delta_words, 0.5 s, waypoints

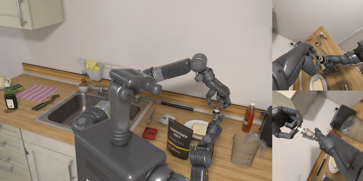R 351 623 968, -18 -27 95, 98 -6 17, 0, tips 64 96 78, 23 43 57, 5 43 52, -12 41 46, -28 38 49. L 371 538 921, 3 100 1, -93 3 38, 4, tips 17 -33 106, 18 -60 107, 6 -44 67, -10 -41 60, -21 -40 54. Base. Camera 865, 1 45 90, 100 -2 0

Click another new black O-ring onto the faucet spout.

R right 1 up 1 away 1 tipnear 1t500499501i500502499m500503501r500502500l500501499 L left 1 down 4 near 3 ccw 2 close 2t501498500i501503499m500500500r500500500l500500500 B500500500
